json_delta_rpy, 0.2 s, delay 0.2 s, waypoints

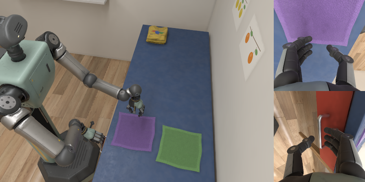R 382 -64 715, 61 -4 -79, 79 -2 62, 27, tips 0 -23 145, 23 21 146, 0 21 146, -23 21 146. L 615 118 866, 1 0 -100, -100 5 -1, 40, tips 0 30 145, 23 -28 147, 0 -28 147, -23 -28 147. Base. Camera 722 -693 2071, -8 64 -77, 99 13 0

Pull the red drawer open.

{"right": {"position": {"x": 6.4, "y": -0.3, "z": -8.4}, "rotation": {"roll": -0.1, "pitch": 0.5, "yaw": -0.5}, "thumb": {"thumb_x": 0.0, "thumb_y": 0.1, "thumb_z": 0.2}, "index": {"index_x": 0.0, "index_y": 0.9, "index_z": 0.1}, "middle": {"middle_x": 0.0, "middle_y": 0.9, "middle_z": 0.1}, "ring": {"ring_x": 0.0, "ring_y": 0.9, "ring_z": 0.1}}, "left": {"position": {"x": 0.1, "y": 0.0, "z": -0.2}, "thumb": {"thumb_x": 0.0, "thumb_y": -0.3, "thumb_z": 0.0}, "index": {"index_x": 0.0, "index_y": -0.5, "index_z": 0.0}, "middle": {"middle_x": 0.0, "middle_y": 0.2, "middle_z": 0.0}, "ring": {"ring_x": 0.0, "ring_y": -0.6, "ring_z": 0.0}}, "base": {"forward": -0.3, "left": -0.1, "turn_left": 0.0}}
